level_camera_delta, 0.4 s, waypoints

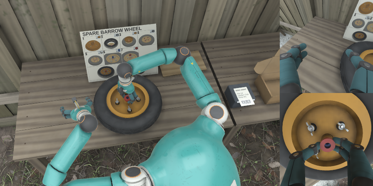R -54 1150 718, 2 100 -1, 82 -2 -57, 25, tips 0 -20 143, 12 23 146, -12 21 145. L -290 1046 612, -43 58 69, 85 1 52, 105, tips 0 62 145, 12 -60 147, -12 -60 147. Base. Camera 1246, 1 84 55, 100 -1 0

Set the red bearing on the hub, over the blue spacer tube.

R501497501500500499485t500535480i500468487m500470487 L499500501500500500500t500500500i500499500m500500500 B500500500
